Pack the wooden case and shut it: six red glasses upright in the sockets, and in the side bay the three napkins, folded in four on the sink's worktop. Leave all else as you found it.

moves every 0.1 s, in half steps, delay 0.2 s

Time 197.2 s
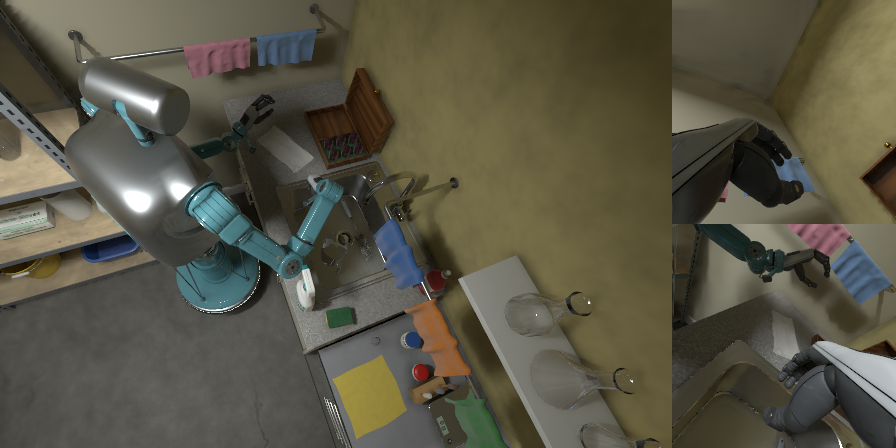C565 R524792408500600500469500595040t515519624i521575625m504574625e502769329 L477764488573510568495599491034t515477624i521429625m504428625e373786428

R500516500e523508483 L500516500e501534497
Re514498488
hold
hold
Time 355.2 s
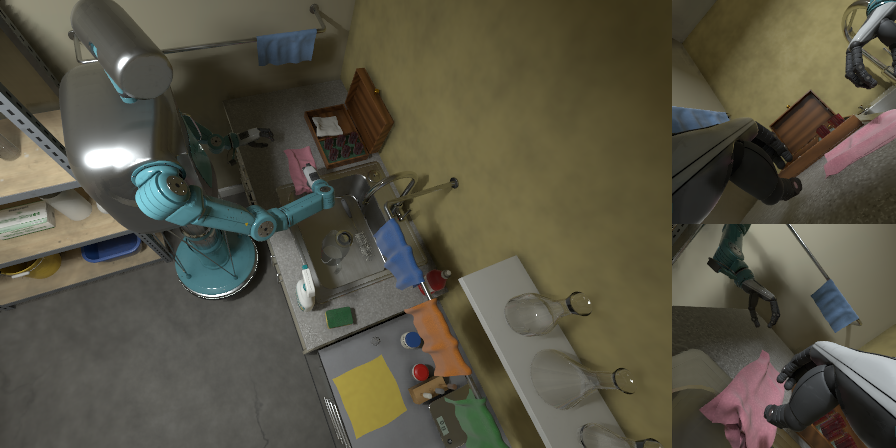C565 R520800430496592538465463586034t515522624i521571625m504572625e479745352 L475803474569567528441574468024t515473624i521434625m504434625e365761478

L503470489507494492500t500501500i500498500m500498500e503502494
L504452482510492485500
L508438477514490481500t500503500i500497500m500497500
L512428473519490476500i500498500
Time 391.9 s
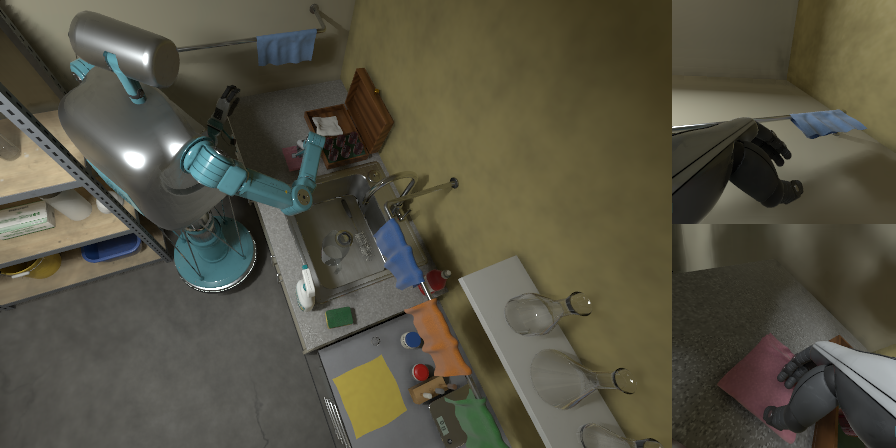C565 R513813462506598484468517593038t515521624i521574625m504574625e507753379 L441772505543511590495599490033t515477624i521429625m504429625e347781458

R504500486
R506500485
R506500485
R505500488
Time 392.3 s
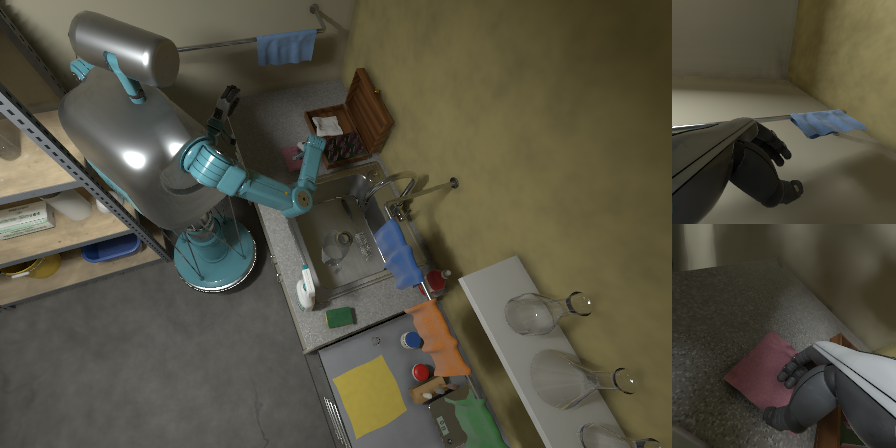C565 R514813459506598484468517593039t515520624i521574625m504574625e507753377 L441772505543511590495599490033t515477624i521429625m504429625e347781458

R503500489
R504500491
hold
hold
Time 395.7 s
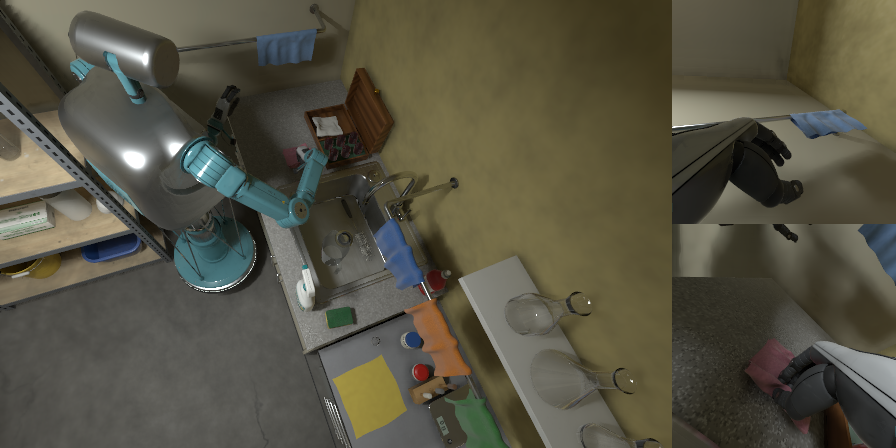C565 R512816458499600503465497594000t517545620i521558624m504558624e505755367 L441772505543511590495599490033t515477624i521429625m504429625e347781458

R500502500t501517492i498483493m501492497
R500502500499500498500i499483493m500492497
hold
hold
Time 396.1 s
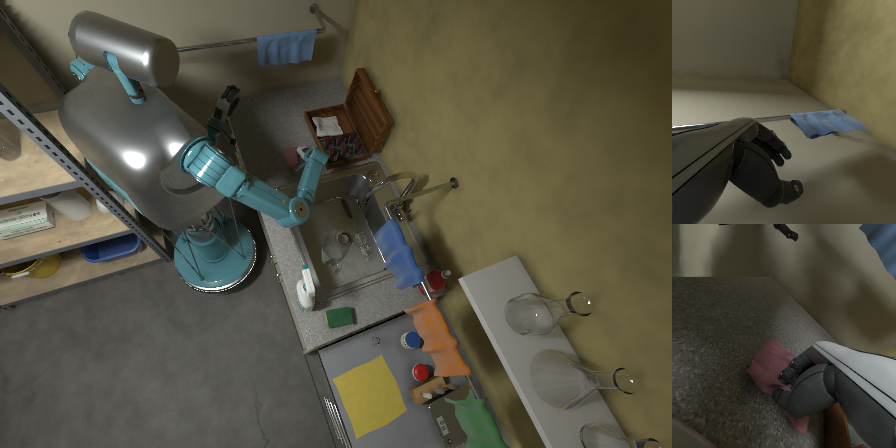C565 R512816458499600502465498594000t517545621i520559625m505557624e505755368 L441772505543511590495599490033t515477624i521429625m504429625e347781458

R499502498
Rt501518492
Ri498483493
hold
Ri498482493
Rm500492496
R500502500
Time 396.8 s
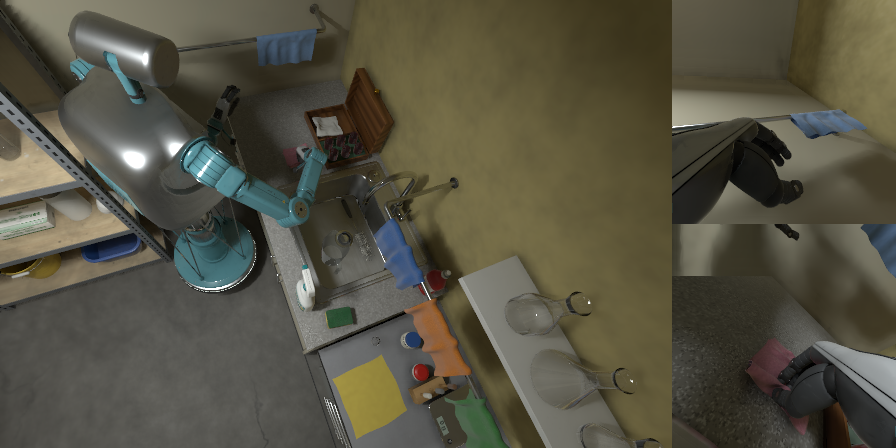C565 R512816458500600502465498594000t517545621i520559625m504557625e505755368 L441772505543511590495599490033t515477624i521429625m504429625e347781458

R500500500t502519491i500481492
R501496502501500502500
R501490502504500503500
R499486503504500503500m501492497
R497482504505500502500
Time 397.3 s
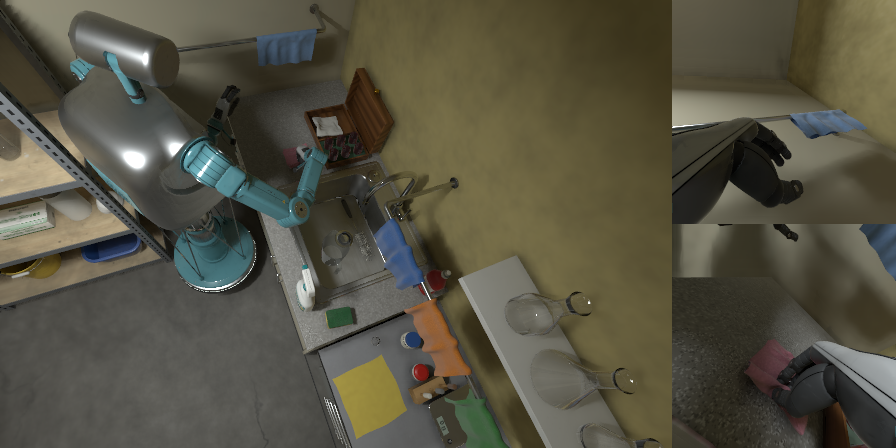C565 R512815458499600502465497594000t517545621i522558625m503556624e505755368 L441772505543511590495599490033t515477624i521429625m504429625e347781458

R498480505505502502500
R500482504505502502500
R501484502504500503500t501519491
R499486503504500503500
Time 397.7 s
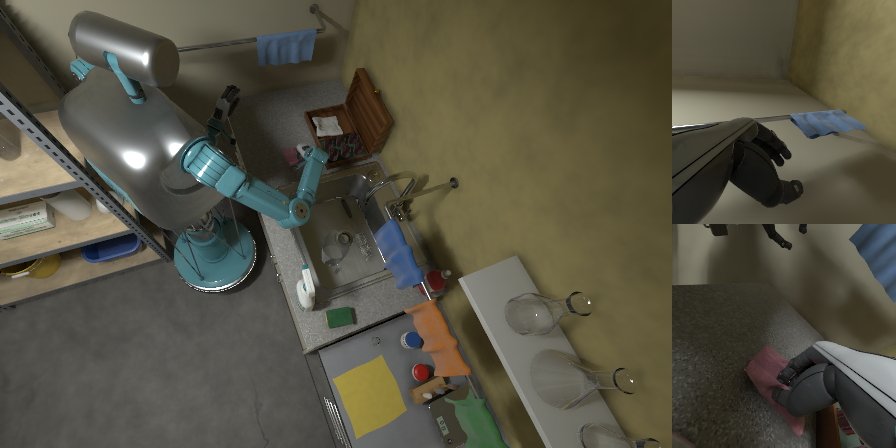C565 R512811459498600506466494594000t518545621i522558625m504554624e505755366 L441772505543511590495599490033t515477624i521429625m504429625e347781458

R499488503504500503500i498481492
R499492503
R500494500503500501500i497481492
Rt501519491m501493497
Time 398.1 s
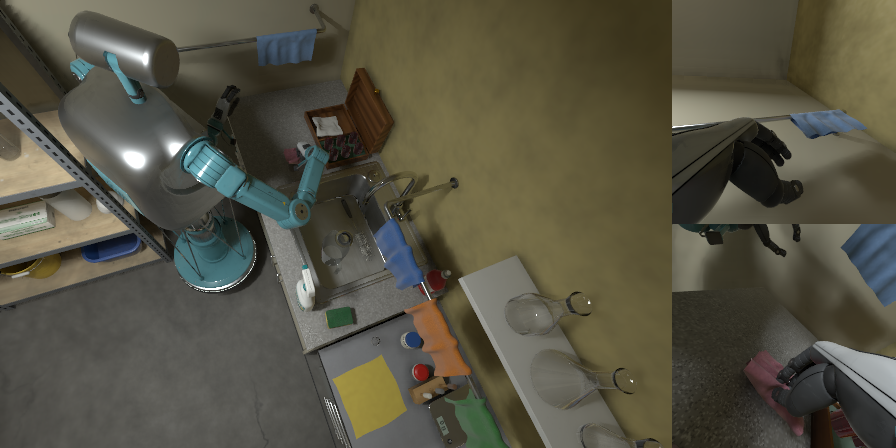C565 R512809459496600509466491594000t518546621i524558625m504554624e506754366 L441772505543511590495599490033t515477624i521429625m504429625e347781458

R500500500
Ri498481492
hold
R500500500
R499494503
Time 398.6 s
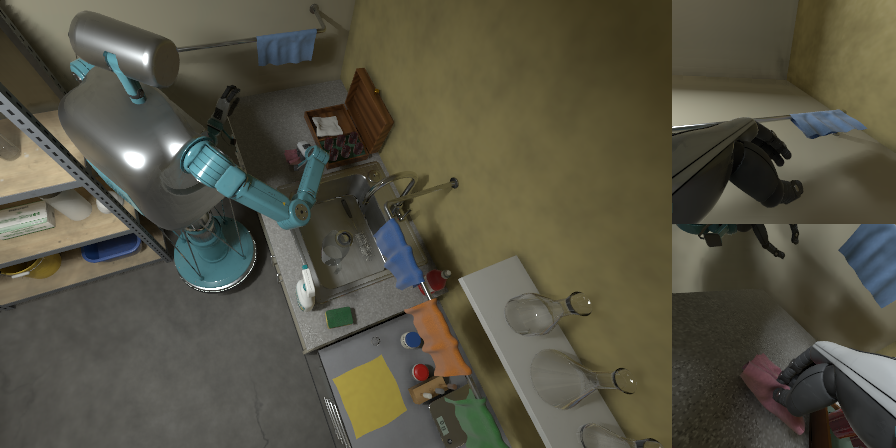C565 R512808459496599510466490594000t516546621i521558625m504554624e506754365 L441772505543511590495599490033t515477624i521429625m504429625e347781458

R498488505503500501500
R498482508505500502500
R497478511508502502500
R496474514509502504500
R496472514509502504500
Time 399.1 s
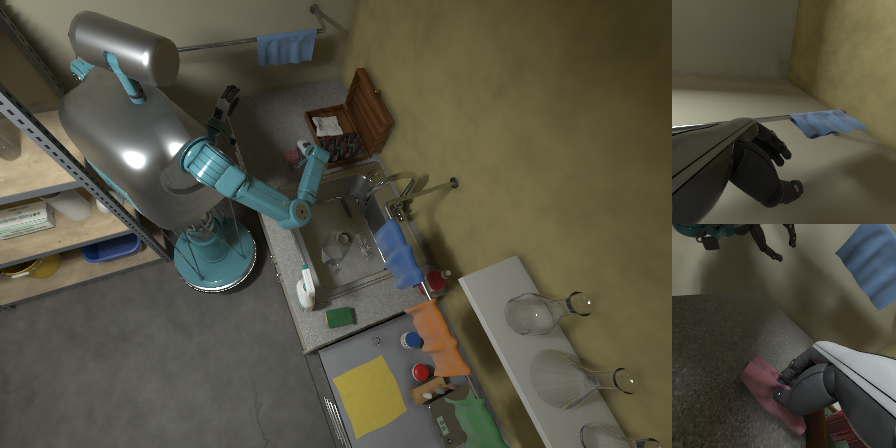C565 R512806461496599512466488593000t516546622i521558626m504554624e506754365 L441772505543511590495599490033t515477624i521429625m504429625e347781458

R497470515508502502500
R496470514508502502500
R497470515508504502500
R497470515506504503500
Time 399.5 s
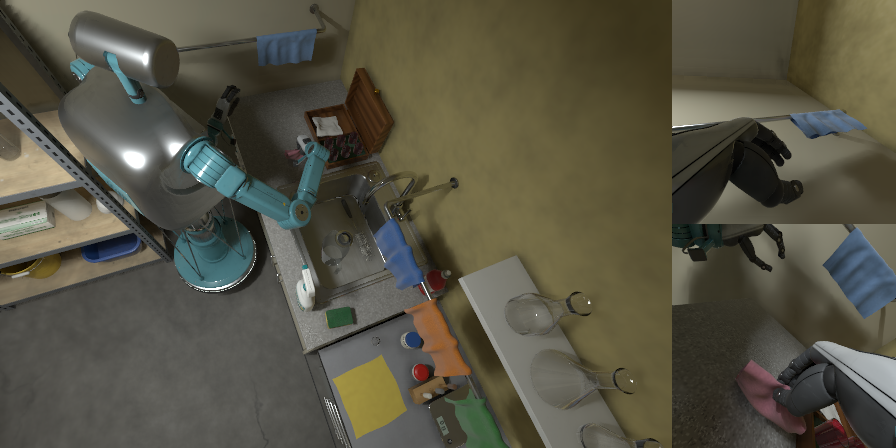C565 R511800464494598518468481593000t516546622i521558626m504554624e506753365 L441772505543511590495599490033t515477624i521429625m504429625e347781458

R497470515505504502500
R499470514505506502500
R499470514507508501500
R498468513507508501500t502520490
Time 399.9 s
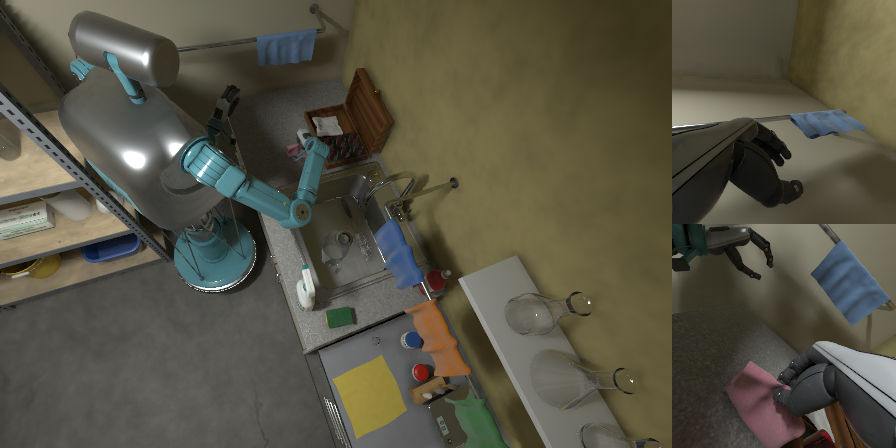C565 R510794467492597523471476593000t516546622i521558625m504554625e507753365 L441772505543511590495599490033t515477624i521429625m504429625e347781458

R500470512505508502500
R502470512506510503500
R502470512506510503500
R499474510505510502500e505492497
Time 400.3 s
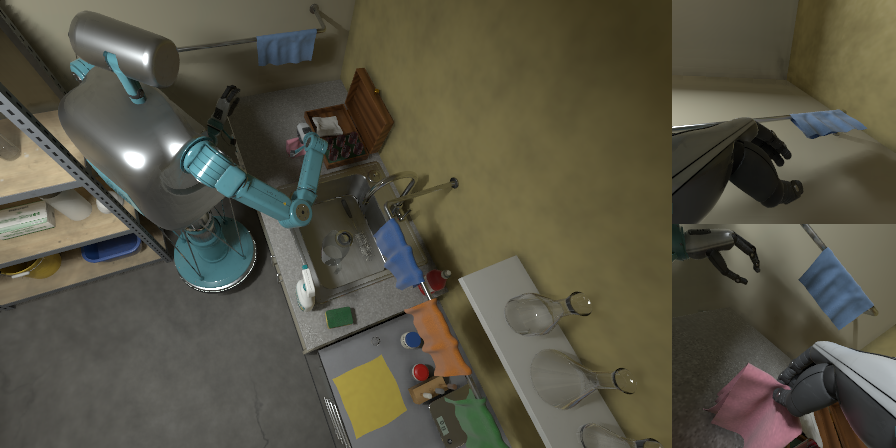C565 R510787470493596528477472593000t516546622i521558625m504554625e507752365 L441772505543511590495599490033t515477624i521429625m504429625e347781458

R500478509504510500500
R499482507504508500500m500493496
R501486506
R500490504503504501500
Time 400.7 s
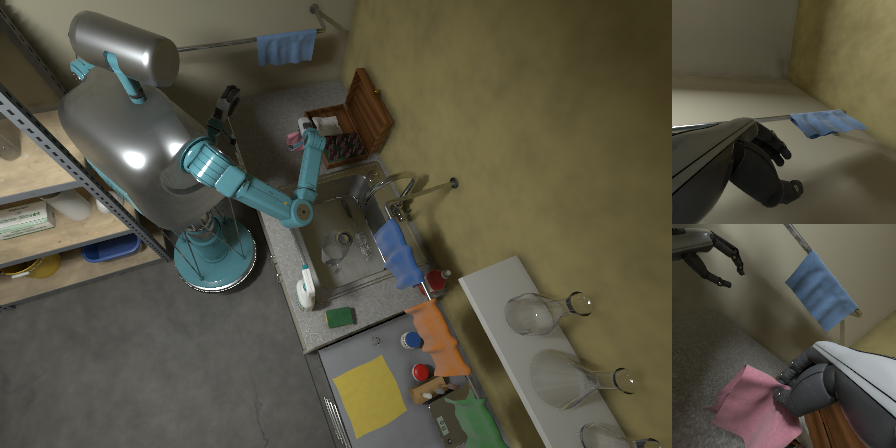C565 R510781472494595532484468593000t516546622i521558625m504554625e508751365 L441772505543511590495599490033t515477624i521429625m504429625e347781458

Ri499480491
hold
hold
Ri503480492
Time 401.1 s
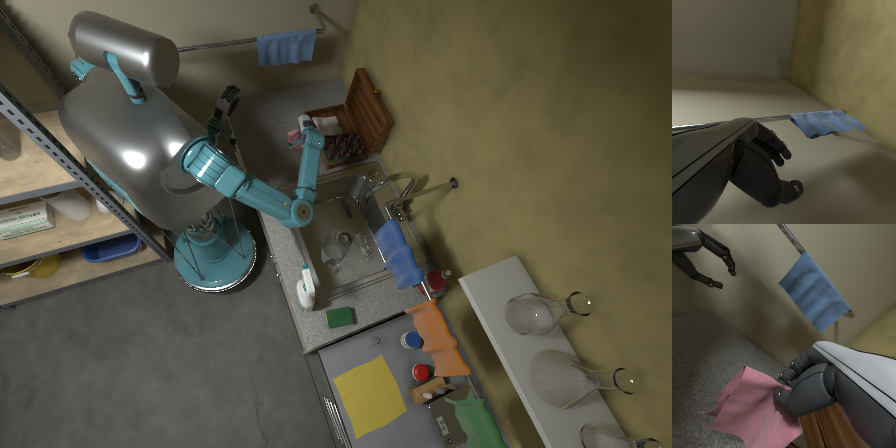C565 R510779474495594534487466593000t515546622i519558625m503554624e508751365 L441772505543511590495599490033t515477624i521429625m504429625e347781458

hold
hold
hold
hold
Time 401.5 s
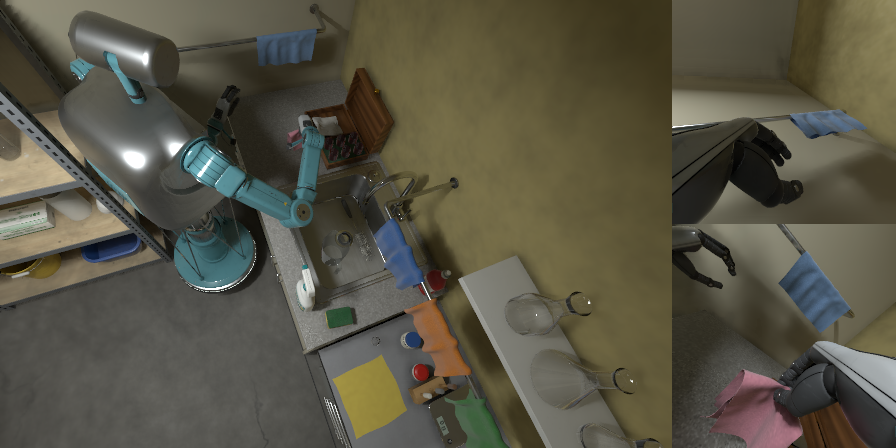C565 R510779474495594534487466593000t515545622i519558626m503554625e508751365 L441772505543511590495599490033t515477624i521429625m504429625e347781458

hold
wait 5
B500500501
B500500510
B501501526
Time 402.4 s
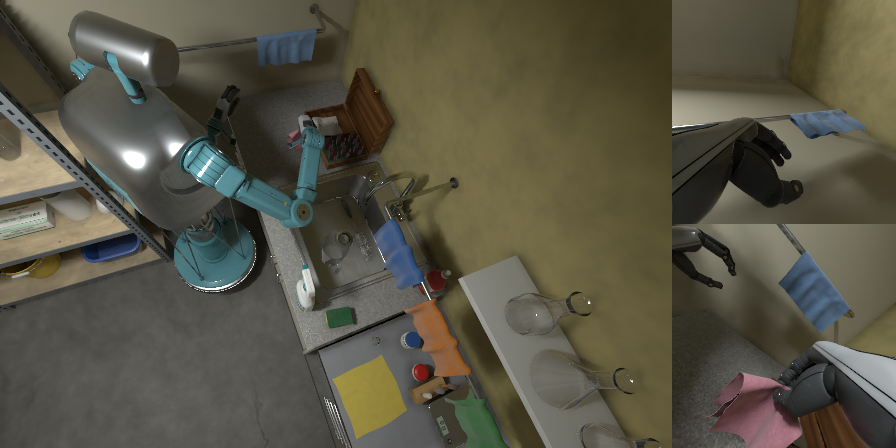C565 R510779473495594534487466593000t515545622i520558626m503554625e508751365 L441772505543511590495599490033t515477624i521429625m504429625e347781458

B501501542
B501502551
B501502550
B501501538
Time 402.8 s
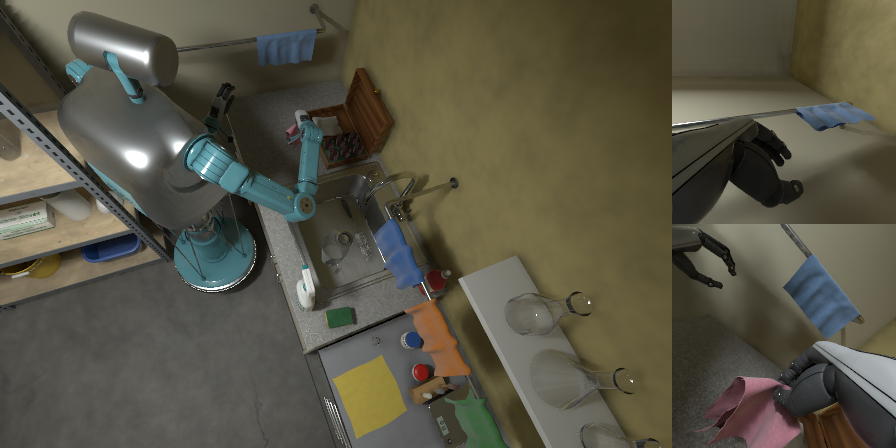C565 R505779482493594533480466592000t515545622i520558626m503554625e510751373 L434772509536511592496599490033t515477624i521429625m504429625e343781455

B500500520
hold
hold
hold
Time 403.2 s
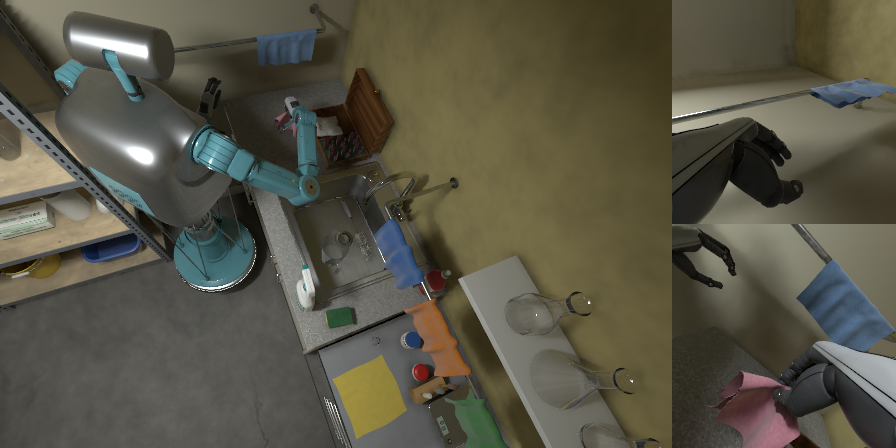C565 R495779495489594532470466589000t515545622i520558626m503554625e513751388 L421772513526511596497599489033t515477624i521429625m504429625e337781449

hold
hold
L500498500
R500498500e503504501 Le498508501
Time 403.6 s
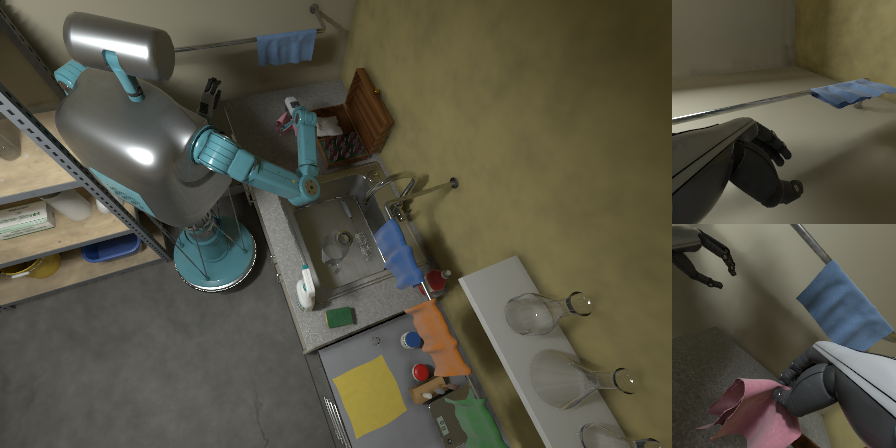C565 R495779494489594532470466589000t515545622i520558626m503554625e513751387 L421772513526511596497599490033t515477624i521429625m504429625e337781449

Re505510502 Le497516499
R500498500e508518502 L500500500e496526497
Re509522504 Le497532499
Re512524505 Le496536500
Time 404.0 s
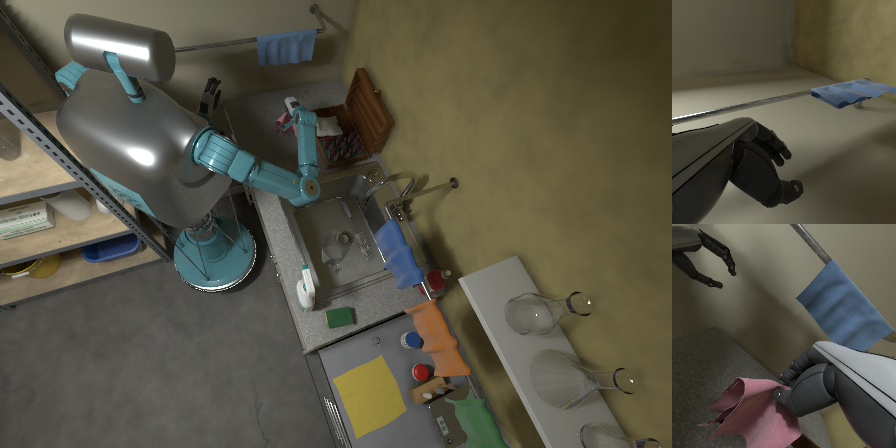C565 R495779494489594532470466589000t515545622i520558626m503554625e514752387 L421772513526511596497599489033t515477624i521429625m504429625e337782449

Re513524507 Le497538499
Re510524506 Le499536498
R500500500e508520507 L500500500e500530500
R500502500e506514503 Le500522500
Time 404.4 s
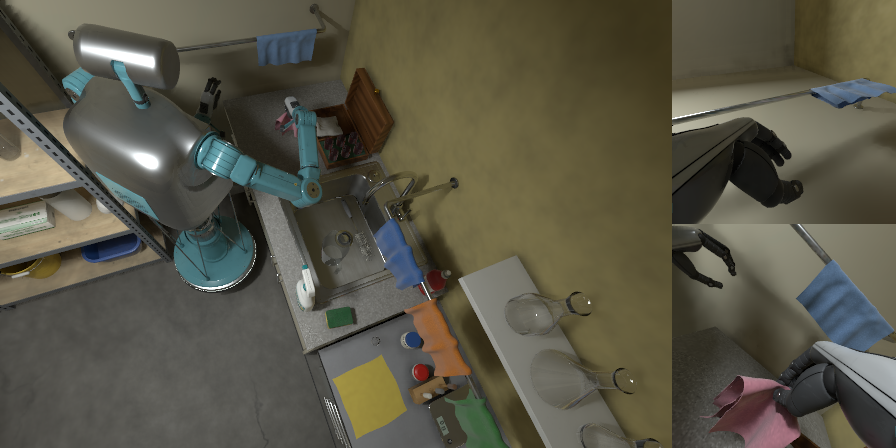C565 R495779494489594532470466589000t515545622i520558626m503554625e516757388 L421772513526511596497599489033t515477624i521429625m504429625e336790448

Re504508503 L500502500
L500500500
hold
hold
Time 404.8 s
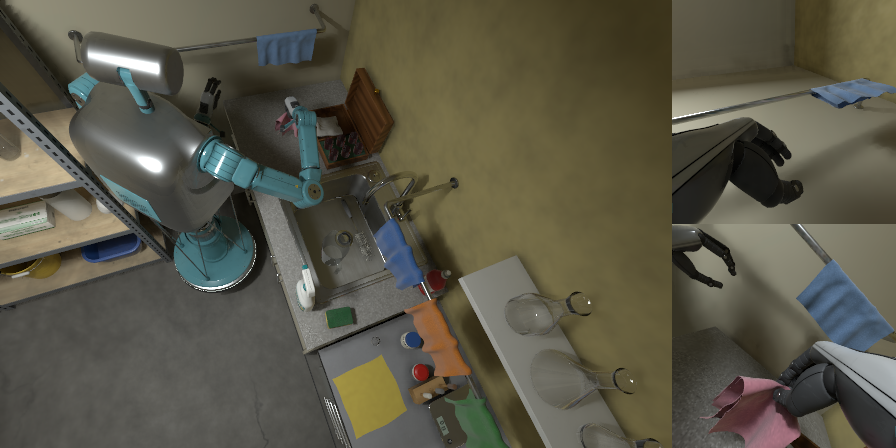C565 R495779494489594532470466589000t515545622i520558626m503554625e517760389 L421772513526511596497599489033t515477624i521429625m504429625e336795448

hold
hold
R505498502500504500500
R512494505503508501500
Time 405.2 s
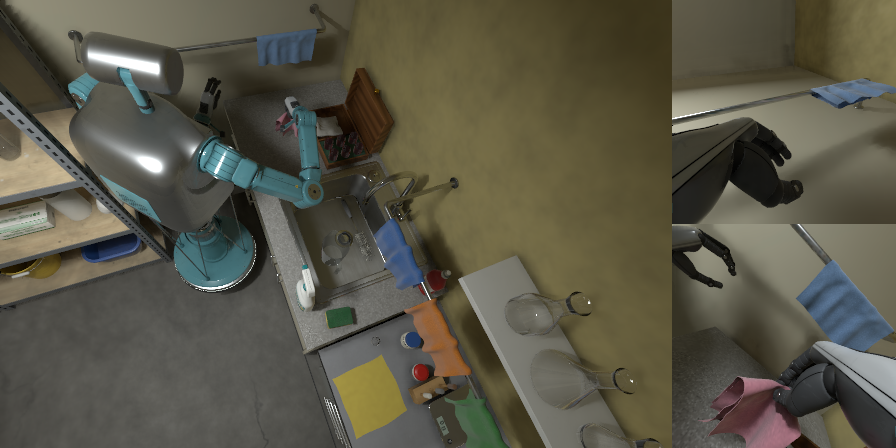C565 R495779494489594532470466589000t515545622i520558626m503554625e517760389 L421772513526511596497599490033t515477624i521429625m504429625e336795448

R519490510504514500500
R525490511507518501500
R530486513509520500500
R533484514509522500500
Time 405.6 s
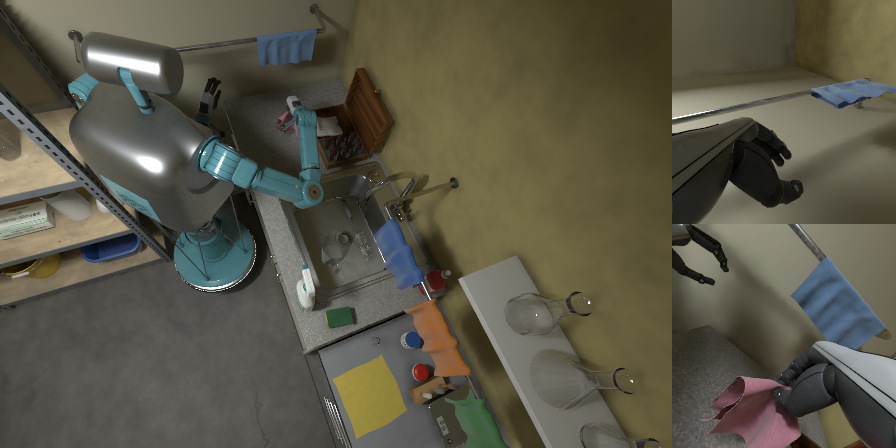C565 R498778496491593534475464590000t515545622i520558626m503554625e517761389 L421772513526511596497599490033t515477624i521429625m504429625e336795448

R534484516509524500500
R534486516507524501500
R534484516507524501500
R534484516509526500500
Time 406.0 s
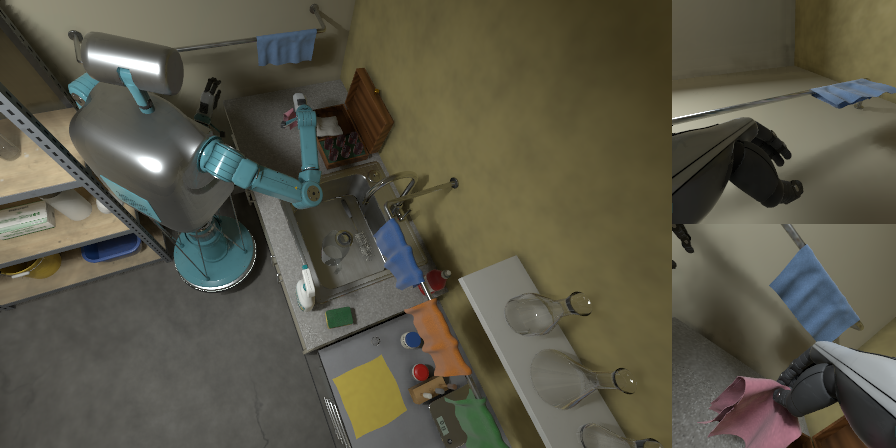C565 R505775499496591541490459590000t515545622i520558626m503554624e516762389 L421772513526511596497599490033t515477624i521429625m504429625e336795448

R534486516509526500500
R536486515509524500500
R536490515511524499500
R537492516510524497500
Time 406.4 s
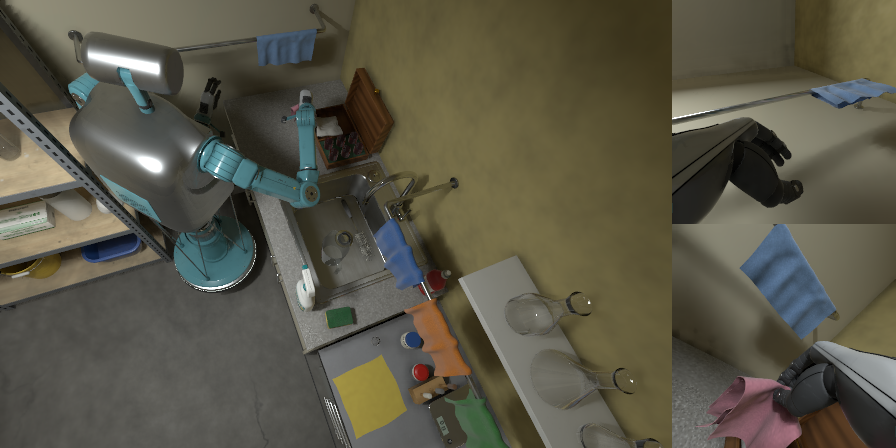C565 R512771502504588546506453588000t515545622i520558626m503554624e514765391 L421772513526511596497599490033t515477624i521429625m504429625e336795448

R537498518509522495500
R540500519509522495500
R541502516510524494500
R541502516510524494500
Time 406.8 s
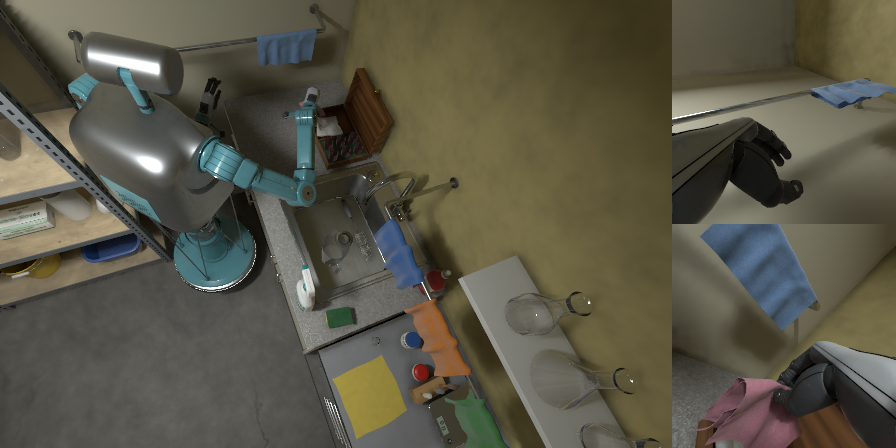C565 R520770506513585551520447583000t515545622i520558626m503554624e511769394 L421772513526511596497599490033t515477624i521429625m504429625e336795448

R540504519510524494500
R540504519510522494500
R540502519510522494500
R542500518510524494500
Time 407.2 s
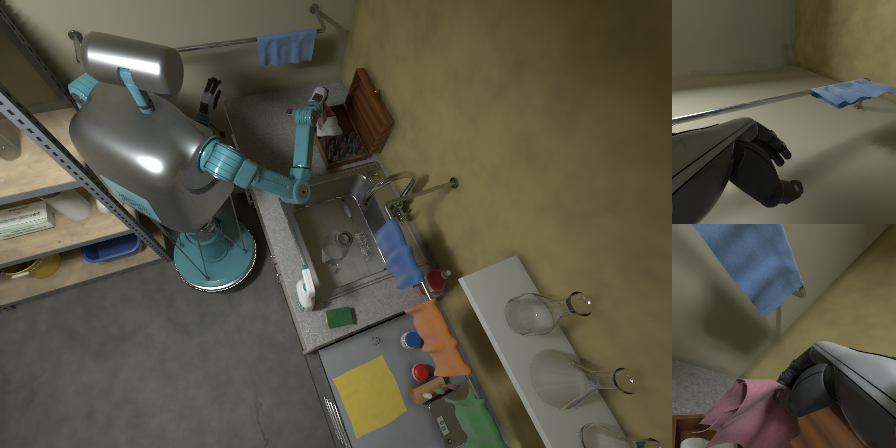C565 R530770510525581554532441574000t515545622i520558626m503554624e505774399 L421772513526511596497599490033t515477624i521429625m504429625e336795448

R540502519510524494500
R540504519509524495500
R542504518508524493500
R543502520510524492500
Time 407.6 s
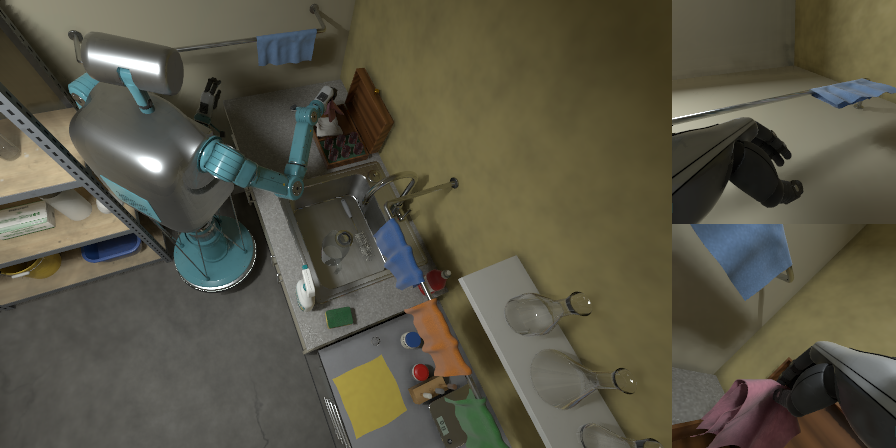C565 R539770514537575554541434563000t515545622i520558626m503554624e499778406 L421772513526511596497599490033t515477624i521429625m504429625e336795448

R543508520510522494500
R541512521509520495500
R540518519506518494500
R537520516506516494500
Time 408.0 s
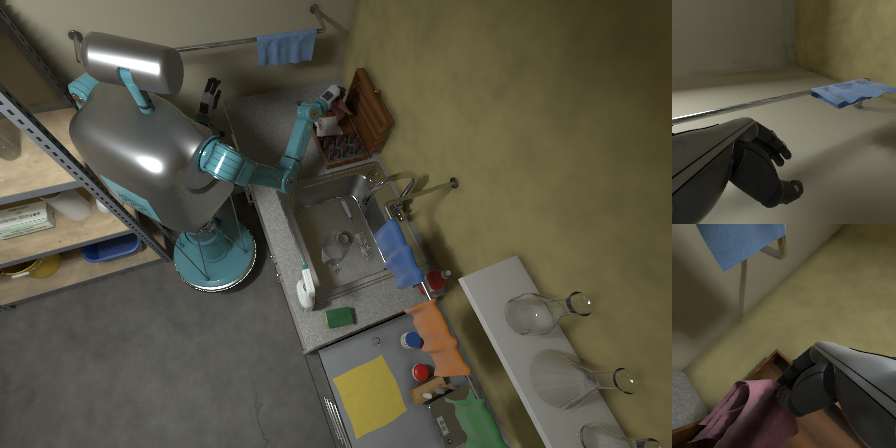C565 R549771518549570552548429551000t515545622i520558626m503554624e492779415 L421772513526511596497599490033t515477624i521429625m504429625e336795448

R530522513504514495500e490490528
R527520512503510496500e505488518
R525516509503508496500e508488514
R518514508502506499500e505490513
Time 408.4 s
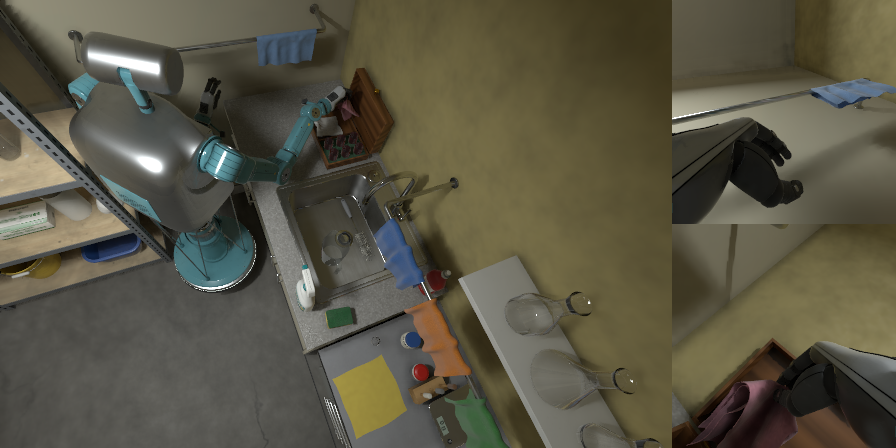C565 R556775521557566548551425543000t515545622i520558626m503554624e488778423 L421772513526511596497599490033t515477624i521429625m504429625e336795448

R511508508502504499500e505490509
R509506504501504497500e506492506
hold
hold
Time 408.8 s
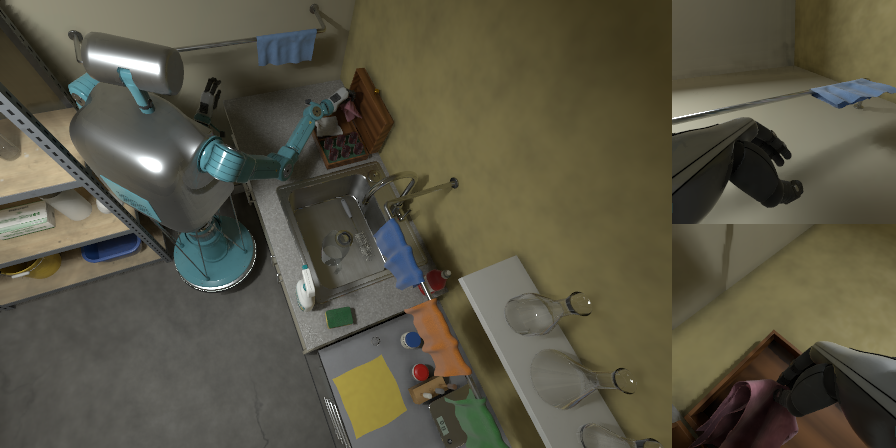C565 R561778523560565547551424539000t515545622i520558626m503554624e489775425 L421772513526511596497599490033t515477624i521429625m504429625e336795448

hold
hold
hold
hold
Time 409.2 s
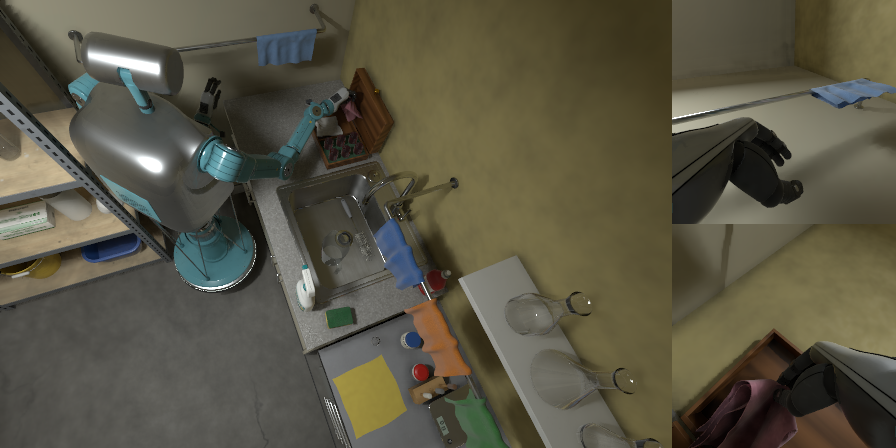C565 R561778523561564546551423539000t515545622i520558626m503554624e490775425 L421772513526511596497599490033t515477624i521429625m504429625e336795448

hold
hold
hold
hold
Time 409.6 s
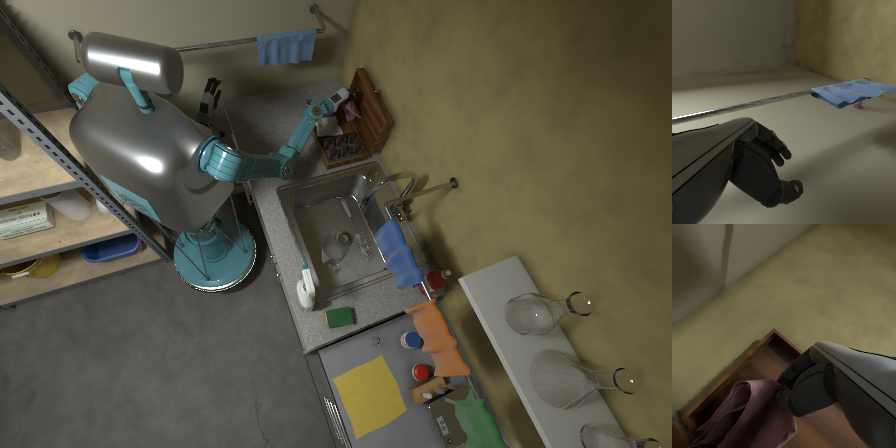C565 R561778523561564546551423539000t515545622i520558626m503554624e490775425 L421772513526511596497599490033t515477624i521429625m504429625e336795448

hold
R496498497498500505500
R490494494496502509500
R482490492492502511500
R475488491492502514500
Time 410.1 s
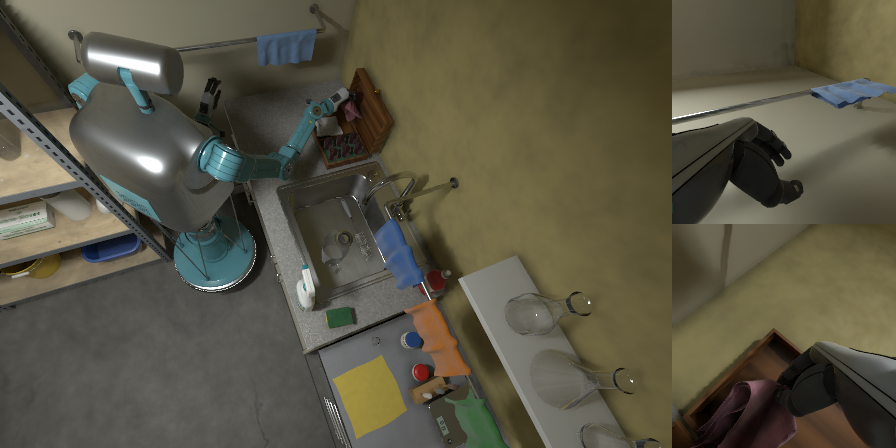C565 R561778523560566545553425539000t515545622i520558626m503554624e490775425 L421772513526511596497599490033t515477624i521429625m504429625e336795448

R472486490490502519500
R469486490489502522500
R468484488488502520500
R467484486488502520500
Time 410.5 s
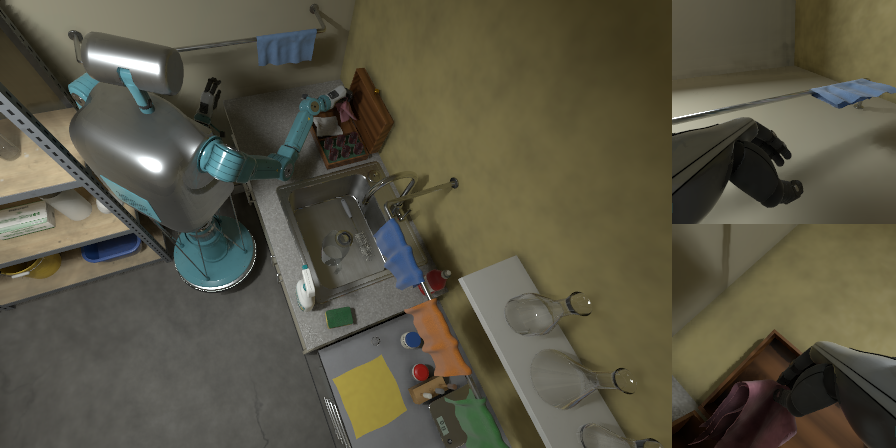C565 R555776521552575540562434543000t515545622i520558626m503554624e490775425 L421772513526511596497599490033t515477624i521429625m504429625e336795448

R468484488488502523500
R466486489488502523500
R466488489488502520500e510486510
R468492488488502520500e519482505
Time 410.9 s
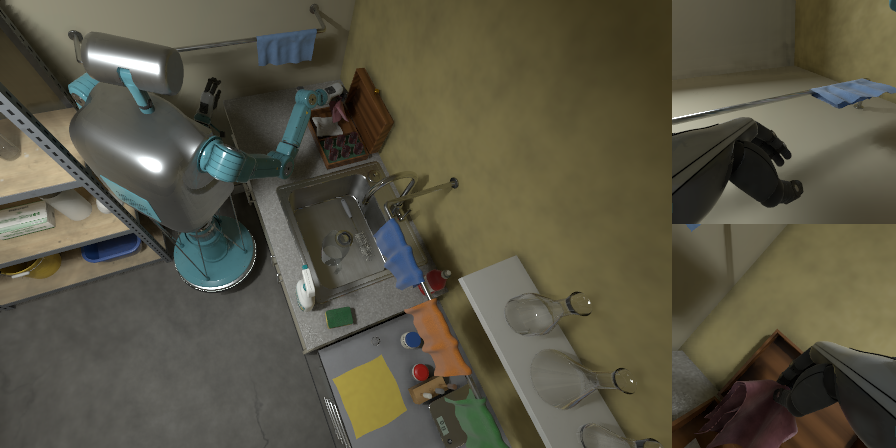C565 R548773518540586532572449547000t515545622i520558626m503554624e489774426 L421772513526511596497599490033t515477624i521429625m504429625e336795448

R472496486487504521500e512484509
R471498489487504521500
R469502490487504521500
R469502490489504522500e503486514
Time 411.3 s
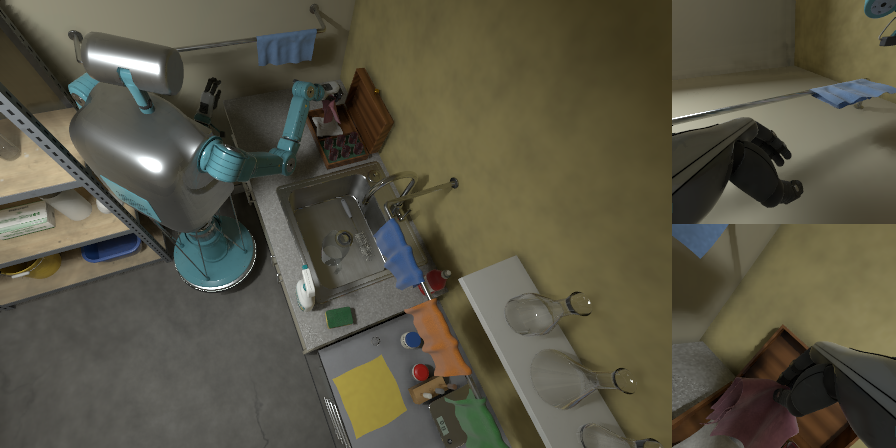C565 R541772515527593524579464549000t515546622i520558626m503554624e492771428 L421772513526511596497599490033t515477624i521429625m504429625e336795448

R468502488489504522500e512482509
R470502487487504521500e509482511
R471502489488502520500e502484515
R472504490487502518500e502486512
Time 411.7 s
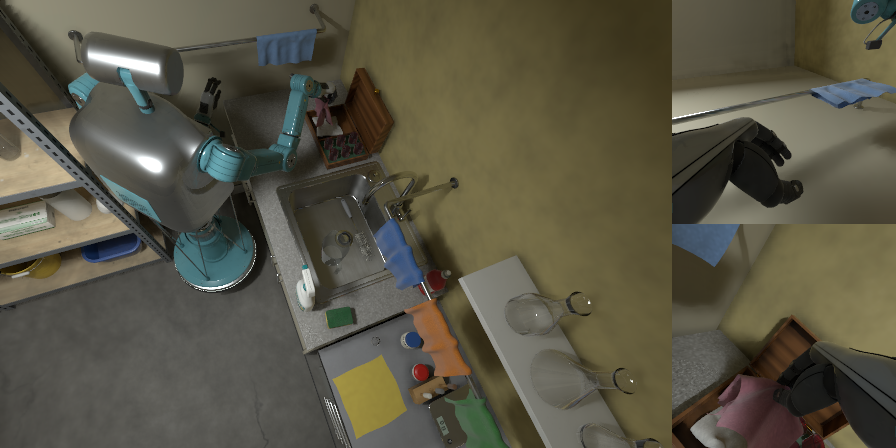C565 R533773512513598515585481549000t515546622i520558626m503554624e492769431 L421772513526511596497599490033t515477624i521429625m504429625e336795448

R475502491489504517500e508484510
R479502491491504517500e508486510
R482502492492502514500e502490508
R483502494492502511500e500492509
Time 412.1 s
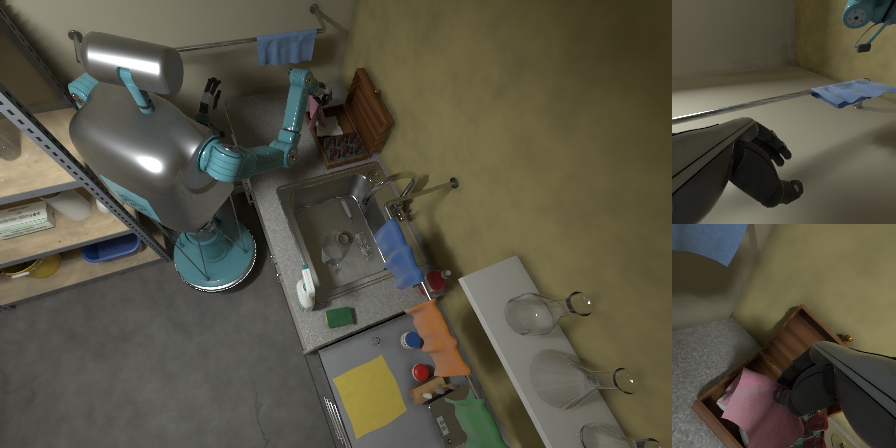C565 R527773509500600507588496548000t515546622i520558626m503554624e493766433 L421772513526511596497599490033t515477624i521429625m504429625e336795448

R484502495494502510500e501492506
R488502495496502509500e506492503
R492500498497500506500e509492500
R495500498497500504500e509492500
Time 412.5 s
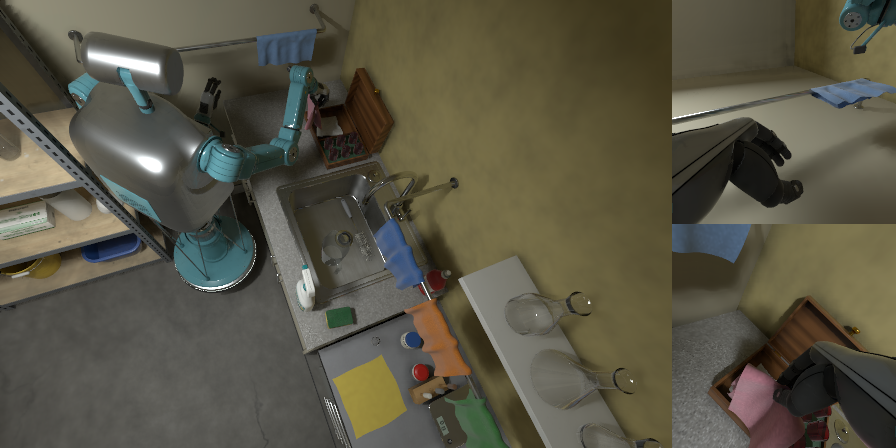C565 R523774508492600502588506547000t515546622i520558626m503554624e493764435 L421772513526511596497599490033t515477624i521429625m504429625e336795448

R497500499497500504500
hold
hold
hold
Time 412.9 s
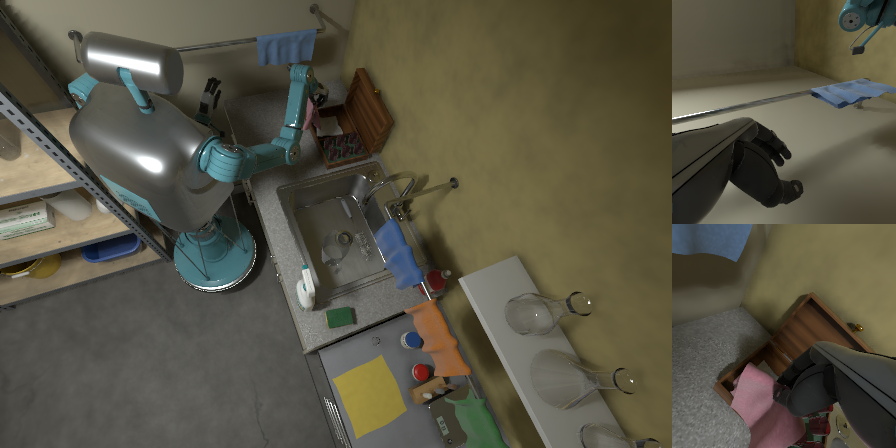C565 R522774507489599500588509547000t515546622i520558626m503554624e495763435 L421772513526511596497599490033t515477624i521429625m504429625e336795448

hold
hold
hold
hold
R496502497
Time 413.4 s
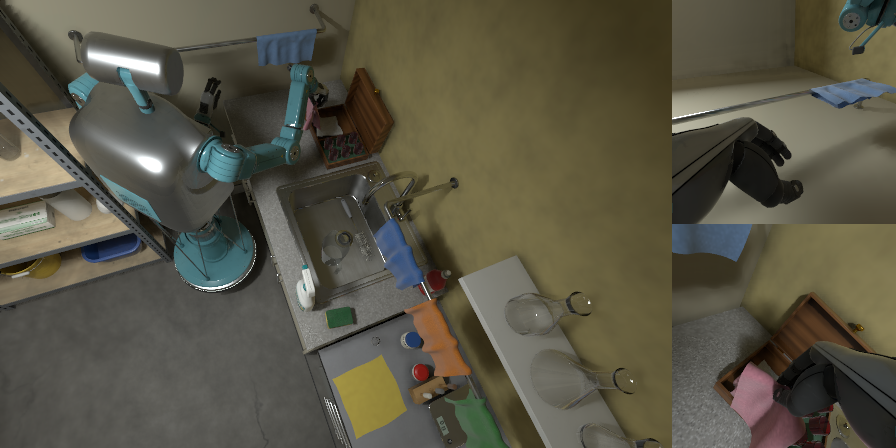C565 R522774507489599500588510547000t515546622i520558626m503554624e495762435 L421772513526511596497599490033t515477624i521429625m504429625e336795448

R494506497502502499500
R490510494
R489514492
R492520493499502498500
R495524496
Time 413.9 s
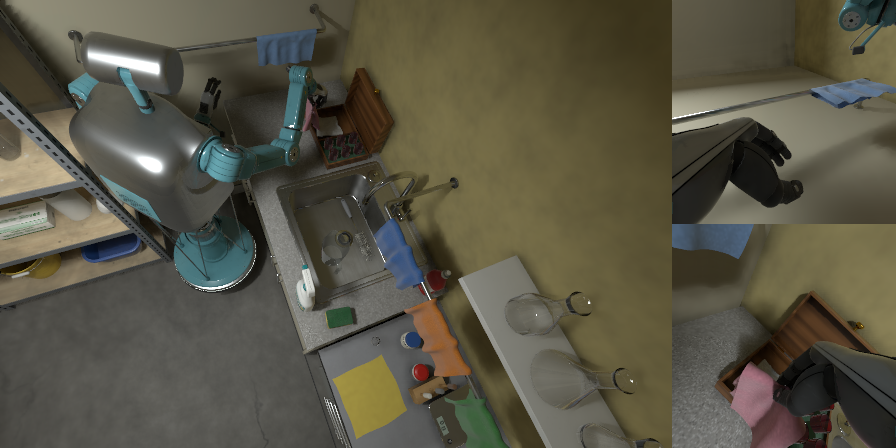C565 R521775507489599501588509546000t515546622i520558626m503554624e494764434 L421772513526511596497599490033t515477624i521429625m504429625e336795448

R500524500
R503526501
R511524503
R516520505
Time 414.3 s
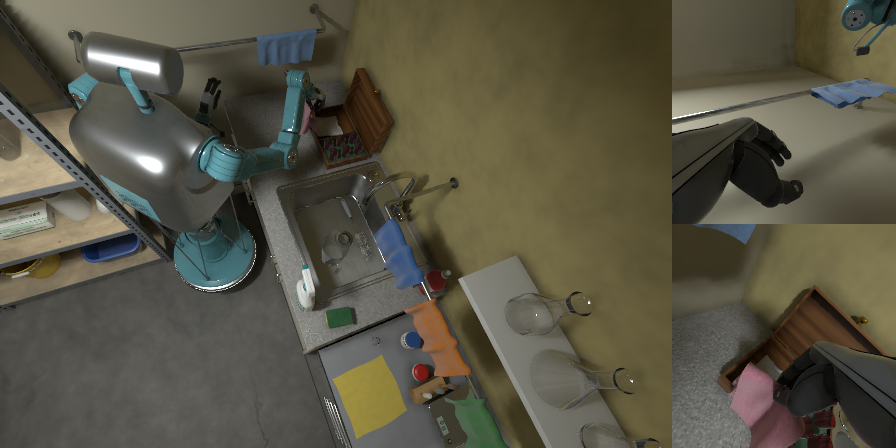C565 R520780506490600501589508545000t515546622i520558626m503554624e493767432 L421772513526511596497599490033t515477624i521429625m504429625e336795448

R520518507503500501500
R520516507
R521512509
R521510509503502501500
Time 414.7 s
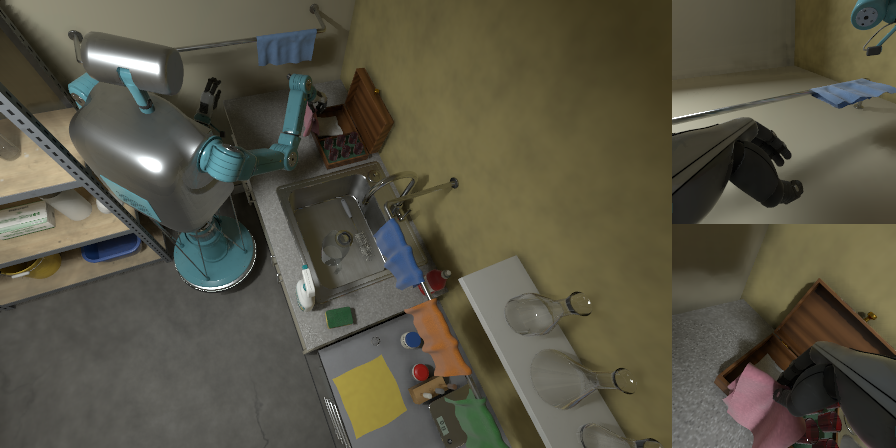C565 R523784507490599501589508545000t515546622i520558626m503554624e493768431 L421772513526511596497599490033t515477624i521429625m504429625e336795448

R523510508
R523510508
R524510510502500499500
R524512510
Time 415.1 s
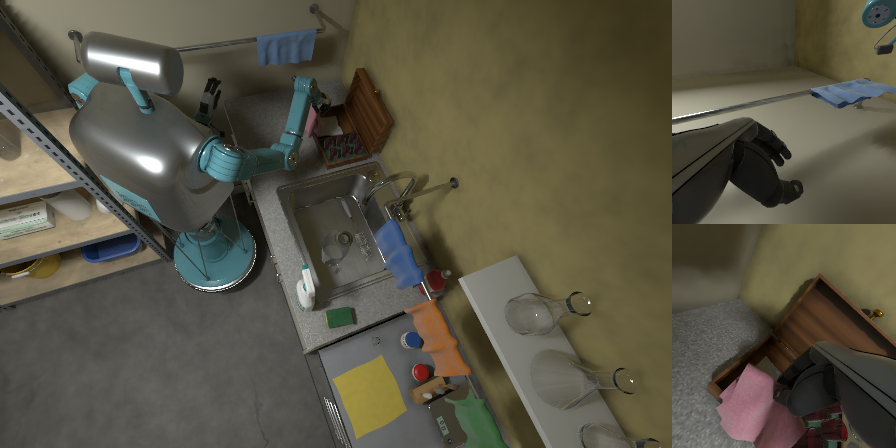C565 R527787509489599503589508545000t515546622i520558626m503554624e494767431 L421772513526511596497599490033t515477624i521429625m504429625e336795448

R523510508503500501500
R523510508
R523512508502500499500
R521512509503500498500
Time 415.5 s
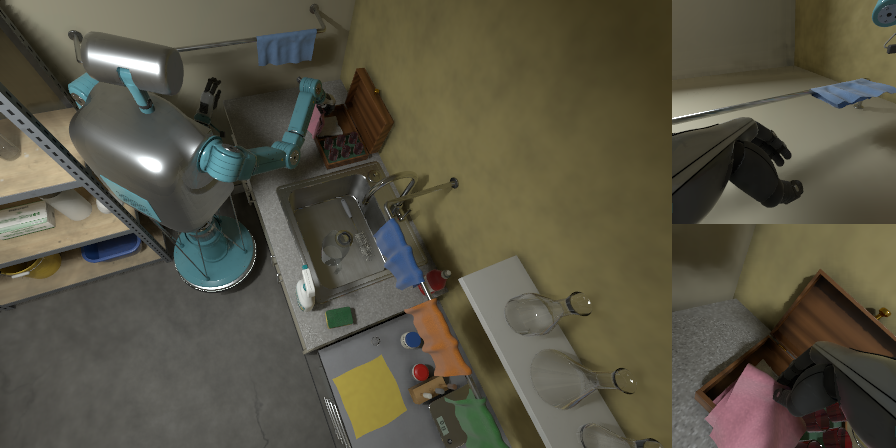C565 R532789511489599504589508545000t515546622i520558626m503554624e495765432 L421772513526511596497599490033t515477624i521429625m504429625e336795448

R521512509
R523512508504500500500
R522512506
R522512506503500498500
